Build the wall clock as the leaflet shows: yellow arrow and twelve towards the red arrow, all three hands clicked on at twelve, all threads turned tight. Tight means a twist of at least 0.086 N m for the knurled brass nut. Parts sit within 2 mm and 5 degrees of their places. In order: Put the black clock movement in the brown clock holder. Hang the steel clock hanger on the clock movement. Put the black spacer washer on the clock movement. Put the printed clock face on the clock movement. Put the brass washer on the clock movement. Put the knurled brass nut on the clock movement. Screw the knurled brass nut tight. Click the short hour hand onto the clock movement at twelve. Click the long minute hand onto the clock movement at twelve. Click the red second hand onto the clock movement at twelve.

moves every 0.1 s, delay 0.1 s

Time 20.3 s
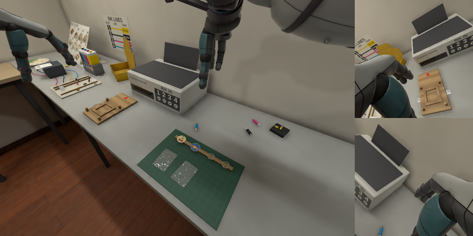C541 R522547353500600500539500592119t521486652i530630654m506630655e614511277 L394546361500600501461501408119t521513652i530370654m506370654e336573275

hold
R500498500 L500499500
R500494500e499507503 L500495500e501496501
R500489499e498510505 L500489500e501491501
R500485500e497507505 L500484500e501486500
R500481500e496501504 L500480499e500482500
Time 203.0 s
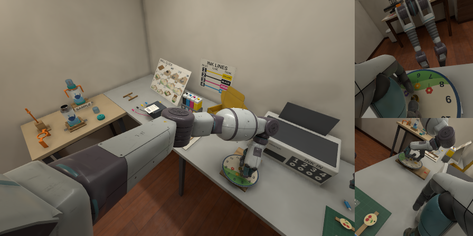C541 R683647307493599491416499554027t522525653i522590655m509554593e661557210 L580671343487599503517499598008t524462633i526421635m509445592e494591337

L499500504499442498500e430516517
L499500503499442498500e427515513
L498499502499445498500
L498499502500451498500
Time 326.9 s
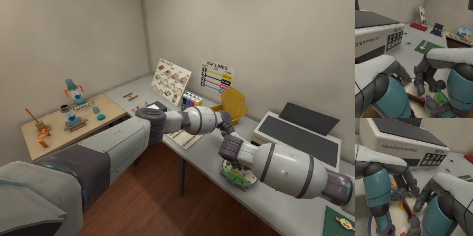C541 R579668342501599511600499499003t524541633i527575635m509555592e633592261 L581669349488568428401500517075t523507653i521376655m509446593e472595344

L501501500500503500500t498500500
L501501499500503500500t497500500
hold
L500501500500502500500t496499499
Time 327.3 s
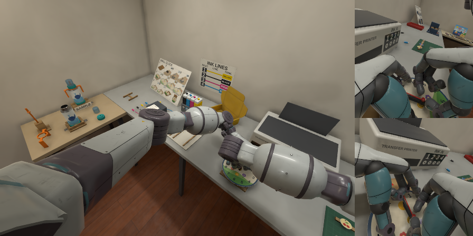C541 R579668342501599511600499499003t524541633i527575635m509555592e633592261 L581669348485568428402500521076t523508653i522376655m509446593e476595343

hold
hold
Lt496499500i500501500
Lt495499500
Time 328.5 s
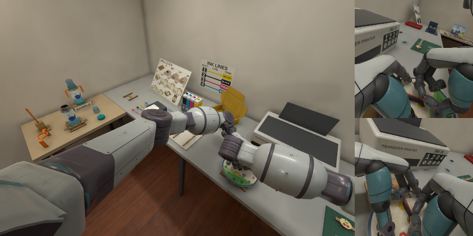C541 R579668343501599511600499499000t524547633i527568635m509555592e633593261 L582669349483568428403500523075t523508653i523377655m509446593e478595342

Rt501504497i501495497m500500499
Rt501510494i502490493m500499496 Lt492498500i497501500
Rt502514492i503486491 L499506500
Rm500500496
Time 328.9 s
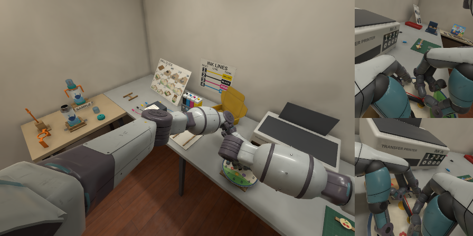C541 R579668343501599511600499499000t524547633i527568635m509555591e633593261 L582669349483568428403500523076t523508653i522377655m509446593e478595342

Rm500500496 Lt491498500i497501500
Rm500500496
Rm500500496 Lt490498499i496500499
hold
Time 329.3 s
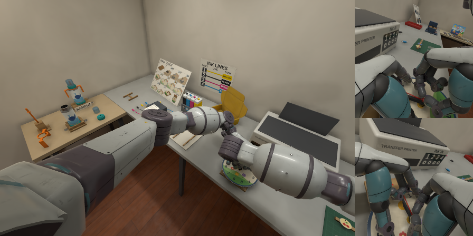C541 R579668343501599511600499499000t524547633i528568636m509554585e633593261 L582669349483568428403500523075t523507654i522377655m509446593e478595342

R500499501m500500496 Lt496497500i499501500
R500499500 Lt498493502i500505501m500500497
R500499500 Lt498492502i500505501m500501496
R500499501m500501498 Lt497494501i499503500m500501496
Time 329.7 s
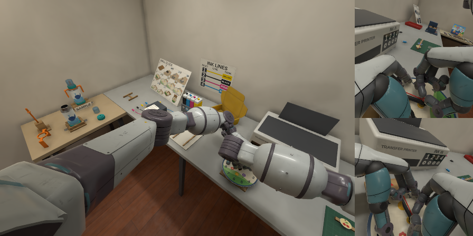C541 R579667342501599511600499499000t524547633i528568636m509554581e633592261 L582669349483568428403500523074t524508653i522380656m509446592e478595342

R500498501 Lt497492501i498503500m500500496
Lt496490501i498504500m500500496
R500498501 Lt496492501i498503500m500500496
R500498501 L499506499t496495501i498500500m500500496
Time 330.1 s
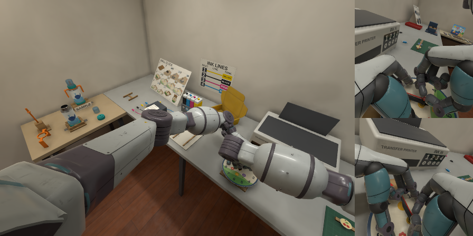C541 R579667342501599511600499499000t524547633i528568636m509555579e633592261 L582669349484568428403500523068t525504654i523385657m509446587e478595342

Lt496498500i498497499m500500496
Lt496499500i498495499m500499497
Lt496500500m500499499
Lt496501500m500499501
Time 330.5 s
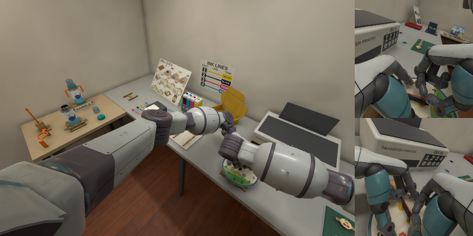C541 R579666342501599511600499499000t524547633i528568636m509555579e633592261 L582669349484568428403501523066t526503654i524386657m509446582e478595342

Li498495498m500500503
Lt496500500i498497499
Lt495498500i498499499m500500501
R501501501 Lt495496500i498500499m500499497
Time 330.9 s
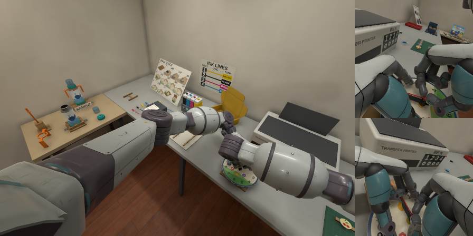C541 R579666342501599511600499499000t524547633i528568636m509555579e633592261 L582669349484568428403501523066t526502655i524386657m509446584e478595342

Lt495495500i498501500
Lm500500497
Lt496496500i498499499m500500498
Lt496499500i498498499
L500504499t495501500i498496499m500500501
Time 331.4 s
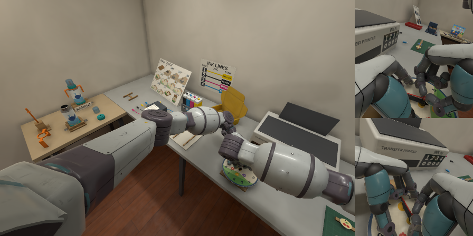C541 R579666343501599511600499499000t524547633i528568636m509555579e633592261 L582669349484568428403500523066t526502654i524385657m509445580e478595342

L500501499t495501500i498495499m500500503e496496503
Re501497501 L499497500t496502499i498494498m500501504e496494504
L499493502t496501500i498497499m500501504
L501488506t497499500i499500500m500500502
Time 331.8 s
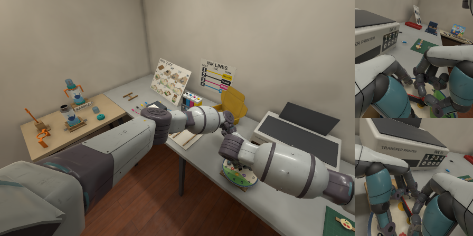C541 R579666342501599511600499499000t524547633i528568636m509555579e633592261 L581668348483568429403500523068t523503654i522383656m509446583e477594343

L502484510t499503499i499493498m500499508
R500501499 L503482515
L503480519t500504499m500500506
L499480520i500496499
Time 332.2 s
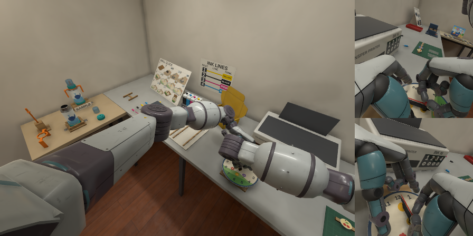C541 R579666342501599511600499499000t524547633i528568636m509555579e633591261 L582661354484568429403500523073t521506653i521380656m509445591e478591344

L490482521
L477483522503500500500e482485511
L465482523506501498500e463481517
L457482524509503497500e453480518
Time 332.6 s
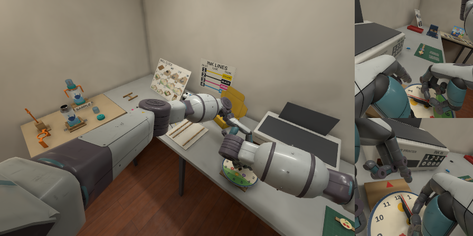C541 R579666342501599511600499499000t524547633i528568636m509555579e633591261 L576654362484570431403500523076t521507653i521377655m509445593e476587346

L454489523510503496500e452485514
L455494523510503497500e455487511
L456495524510503497500e458488508
L457501522510503497500e461491505
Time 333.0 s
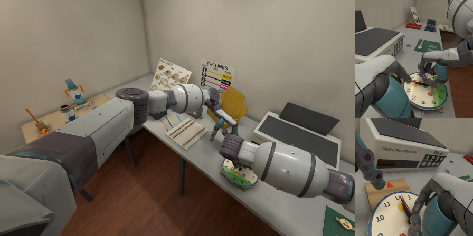C541 R579666343501599511600499499000t524547633i528568636m509555579e633591261 L556649374485581444404501527076t521507653i521377655m509445593e453578353

L456501523510503496500e461492503
L455500524510503496500e462491502
L455504522509503497500e463494501
L456505522509503497500e464495499
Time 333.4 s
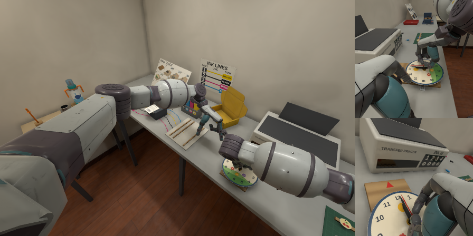C541 R579666342501599511600499499000t524547633i528568636m509555579e633591261 L538650384487589457405502531076t521507653i521377655m509445593e437575354

L456504523510503497500e465494498
L456503524510503497500e466494496
L456506522510503497500e467496495
Rt503514493i503485491 L456507522510503497500e467497494
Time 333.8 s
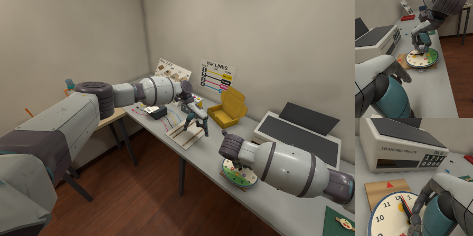C541 R579666342501599511600499499000t524547633i528568636m509555579e633591261 L522652392490594469406502535076t521507653i521377655m509445593e425573353

L456505523510503497500e468496493
L455506523510503497500e469497492
L456506523510503496500e470498491
L465505517508502497500e477498493
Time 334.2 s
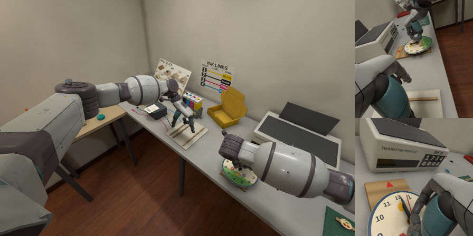C541 R579666342501599511600499499000t525547633i527568636m509555579e633591261 L504654402493598483408501539076t521507653i521377655m509445593e412571350

L482503509e488499496
L496501502502501500500
hold
hold
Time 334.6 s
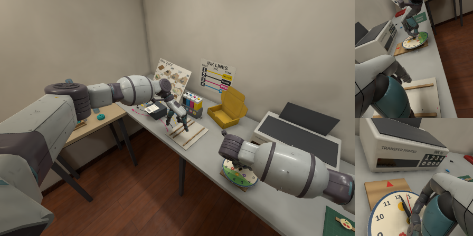C541 R579666342501599511600499499000t525547633i527568636m509555579e633591261 L497655406495599489409500541076t521507653i521377655m509445593e406571348

R500500500502496499500
R499501499503492498500
R500500499504490497500
R501500499503490496500
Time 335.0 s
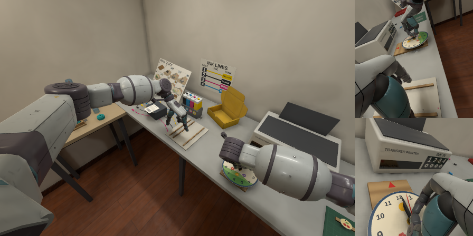C541 R579666342502599514600497506000t525547633i527568636m509555579e634591260 L497655406495599489409500541076t521507653i521377655m509445593e406571348

R501501499503489496500
R501501499504490497500e507492494
R501500499504490497500
R501499499503490497500
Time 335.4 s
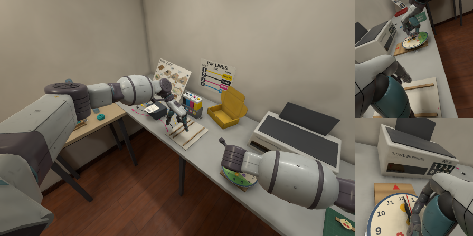C541 R579666342505598519597491521000t525547633i527568636m509555579e637589258 L497655406495599489409500541076t521507653i521377655m509445593e406571348

hold
R500501499501498500500
hold
hold
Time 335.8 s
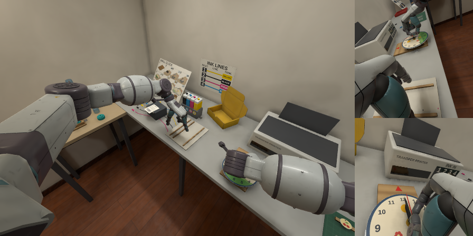C541 R580666342505597522595489528000t525547633i527568636m509555579e638587256 L497655406495599489409500541076t521507653i521377655m509445593e406571348

R500500500500499500500
R499501500
R499501500500499500500
hold
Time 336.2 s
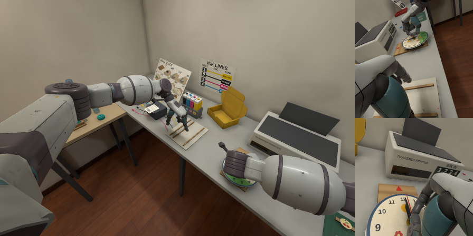C541 R579667342505597522595489529000t525547633i527568636m509555579e638587256 L497655406495599489409500541076t521507653i521377655m509445593e406571348

R500501500
hold
R500502499
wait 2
R501500501
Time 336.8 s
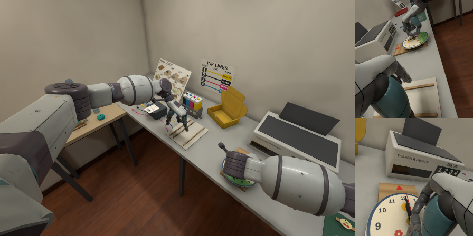C541 R579667342505597522595489529000t525547633i527568636m509555579e639587256 L497655406495599489409500541076t521507653i521377655m509445593e406571348

hold
R500501500
hold
R500502500
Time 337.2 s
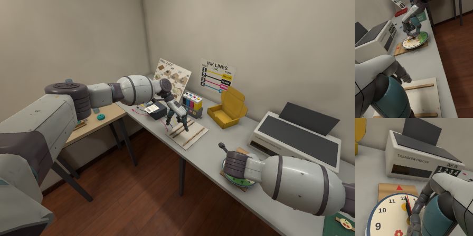C541 R580667342505597522595489529000t525547633i527568636m509555579e639587256 L497655406495599489409500541076t521507653i521377655m509445593e406571348

hold
hold
R500502500
R500503500
R500504500
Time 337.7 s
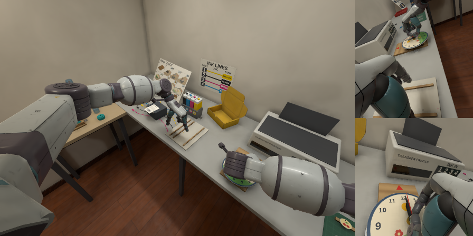C541 R580667342505597522595489529000t525547633i527568636m509555579e639587256 L497656406495599489409500541076t521507653i521377655m509445593e406571348

Rt500514493i503485490
R500505500
hold
hold
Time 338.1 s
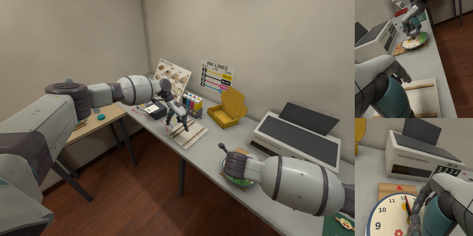C541 R580668342505597522595489529000t525547633i529568636m509555579e639588256 L497656406495599489409500541076t521507653i521377655m509445593e406571348

hold
hold
R499504501500502500500
R499505501500504500500
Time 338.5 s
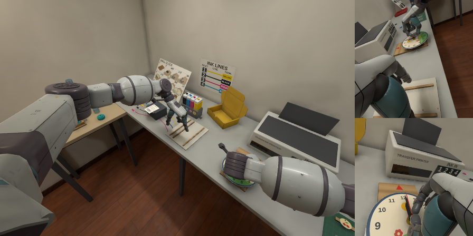C541 R580668342505597522595489528000t524547633i529568635m509555579e638588256 L497655406495599489409500541076t521507653i521377655m509445593e406571348

R499505500499505500500
R499505500499505500500
hold
hold
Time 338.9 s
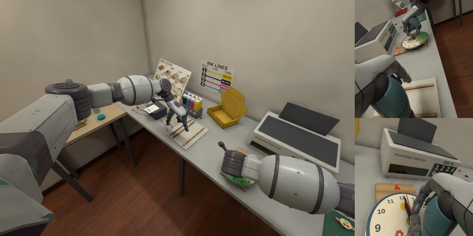C541 R580668342506597522597489522000t524547633i529568635m509555579e637589257 L497656406495599489409500541076t521507653i521377655m509445593e406571348

R499506501
Rt502514492i501486491e498499504
hold
hold
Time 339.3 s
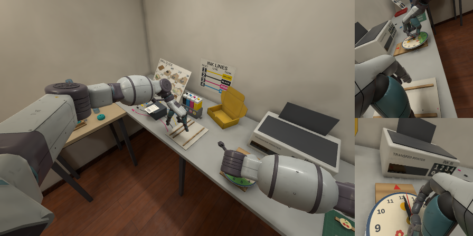C541 R579668342506597522597489522000t524547633i529568635m509555579e637589258 L497655406495599489409500541076t521507653i521377655m509445593e406571348

R499504501498499500500
R500504501498498501500
R500504501497497502500
R500505501497497502500
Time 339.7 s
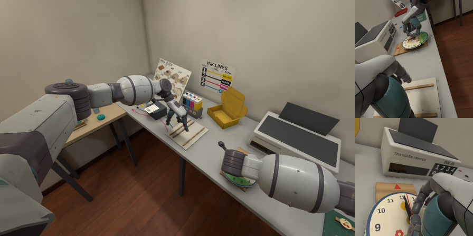C541 R580668342505598521597490524000t524547633i529568635m509555579e637588257 L497655406495599489409500541076t521507653i521377655m509445593e406571348

hold
R499506501
R499507501
hold
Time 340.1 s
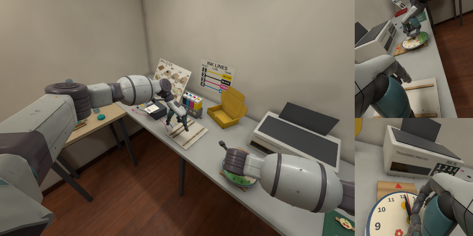C541 R580668342503598519596492526000t524547633i529568635m509555579e638588257 L497655406495599489409500541076t521507653i521377655m509445593e406571348

R500505500
R500503500
R499501501
R499499501
R499498501
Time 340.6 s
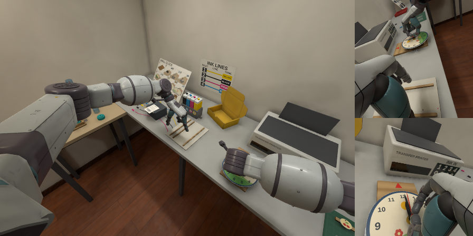C541 R579668342503598518596492526000t524547633i529568635m509555579e638588256 L497655406495599489409500541076t521507653i521377655m509445593e406571348

hold
R500499500
Rt503515492i501486492
hold
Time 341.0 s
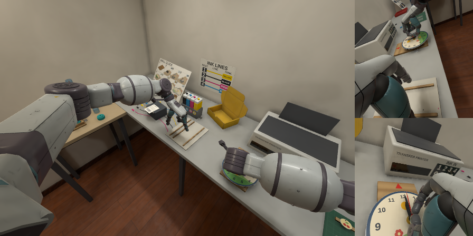C541 R579667342503598518596492526000t524547633i529568635m509555579e638588257 L497655406495599489409500541076t521507653i521377655m509445593e406571348

R500500500
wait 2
R500501500
R500502500
hold
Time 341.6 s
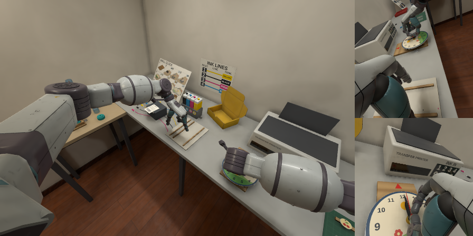C541 R579667342503598518596492526000t525547634i530567636m509555579e638588257 L497655406495599489409500541076t521507653i521377655m509445593e406571348

R500502501
hold
hold
Rt501508496i499492496
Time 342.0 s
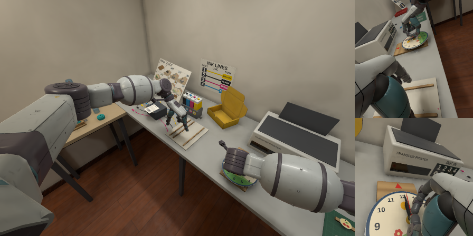C541 R579667342503598518596492526000t525547634i530567636m509555579e638588257 L497655406495599489409500541076t521507653i521377655m509445593e406571348

Rt500499500i500499500
Ri500501500
hold
Rt500498500i500502500
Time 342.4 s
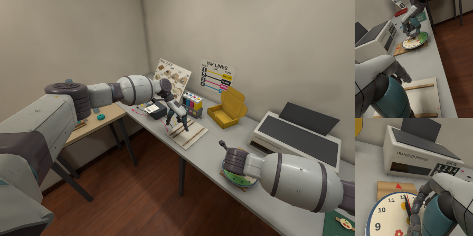C541 R579668342503598518596492526000t525547634i530568636m509555579e638588256 L497655406495599489409500541076t521507653i521377655m509445593e406571348

Rt500497500i500504500m500500502
Rt500494500i500506500m500499505
Ri498505500m500499508
Rt499497500m500499509
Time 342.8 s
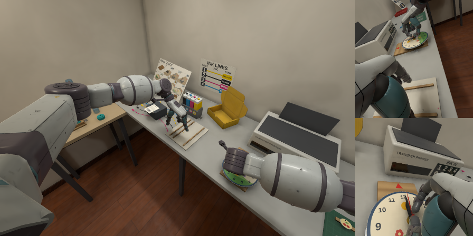C541 R579668342503598518596492526001t525543633i530573636m509554583e638588257 L497655406495599489409500541076t521507653i521377655m509445593e406571348

Rt499498500i498501500m500500507
Rt499499500m499500505
Ri499500500
hold
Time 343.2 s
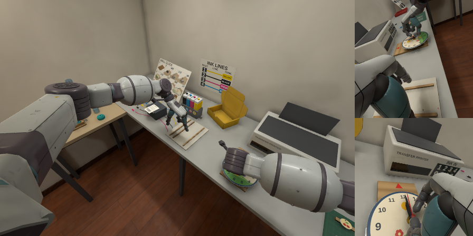C541 R579668342503598518596492526003t524541633i527575636m508554592e638588257 L497655406495599489409500541076t521507653i521377655m509445593e406571348

R500499500
hold
R500499500
R500497500t500501500
R500494500
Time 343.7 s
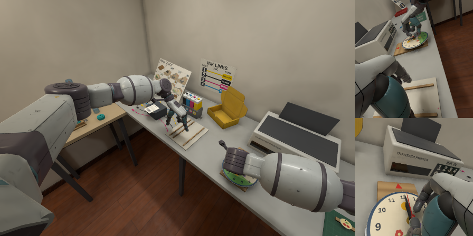C541 R579667342503598518596492526003t524540633i527575636m508554592e638588257 L497655406495599489409500541076t521507653i521377655m509445593e406571348

R500492500
R499492500t500501500
R499492500e502493501
R500492500
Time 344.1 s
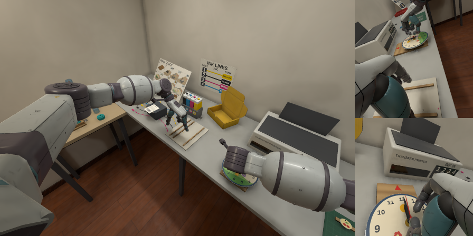C541 R579664342503598518596492526002t524541633i527575636m508554592e638587256 L497655406495599489409500541076t521507653i521377655m509445593e406571348

R501494500
R500498500
R500499500
hold
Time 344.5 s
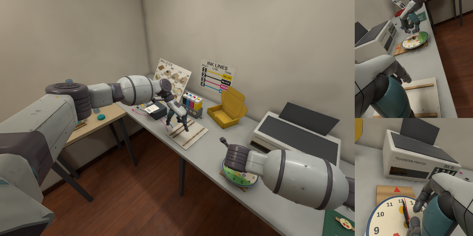C541 R579662342503598518596492526002t524542633i527575636m508554592e639585257 L497656406495599489409500541076t521507653i521377655m509445593e406571348

hold
hold
hold
R499500500
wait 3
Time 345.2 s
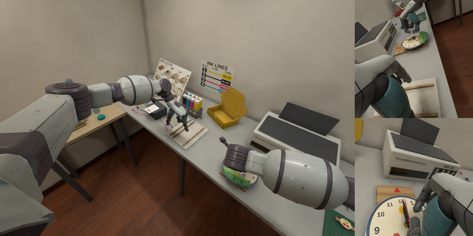C541 R579662342503598518596492526002t524542633i527575636m508554592e639585257 L497656406495599489409500541076t521507653i521377655m509445593e406571348

R500489500
R499477501
R495464505e502484507
R490460510e498482514
R482456519e492482523
